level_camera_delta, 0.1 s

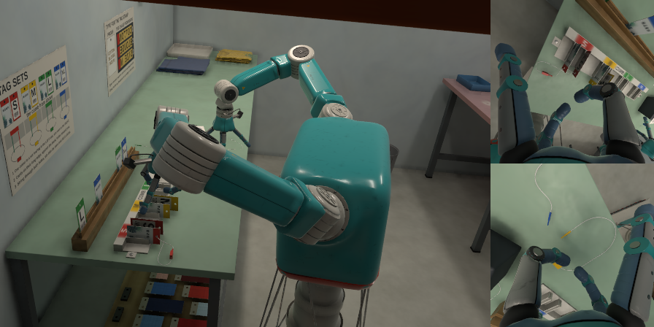R -26 719 1493, -1 100 1, 10 1 -99, 13, tips 0 -13 111, 96 0 108, 0 13 111, -96 0 109. L -164 602 978, -15 96 22, -94 -21 26, 13, tips 0 13 111, 93 0 111, 0 -13 111, -93 0 111. Base. Camera 788, 4 46 89, 100 -8 0

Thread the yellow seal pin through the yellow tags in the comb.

R503508515499509499499t500500500i500500500m500500500r500500500 L500500500500500500501t500500500i504500497m500500500r497500497 B500500500
